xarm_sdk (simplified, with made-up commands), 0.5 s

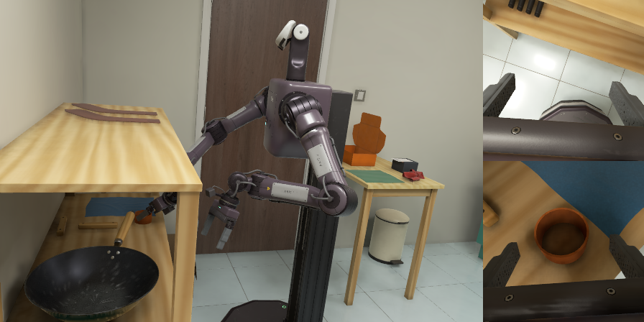R 571 -39 792, 62 -40 -67, -54 -84 0, 105. L 333 239 827, 35 20 -91, 39 -92 -5, 110. Base. Camera 424 1429 1409, -13 -96 -25, -99 11 9
right.set_servo_cartesian([571.4, -39.3, 791.6, 179.8, -47.9, -32.5])
right.set_gripper_position(811)
left.set_servo_cartesian([333.3, 239.4, 827.0, -177.2, -23.7, 22.0])
left.set_gripper_position(850)
base.move(0.0, 0.0, 0.0)

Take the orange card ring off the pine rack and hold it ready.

right.set_servo_cartesian([594.6, -52.0, 768.2, 180.0, -47.8, -32.5])
left.set_servo_cartesian([333.2, 239.5, 827.0, -177.2, -23.7, 22.0])
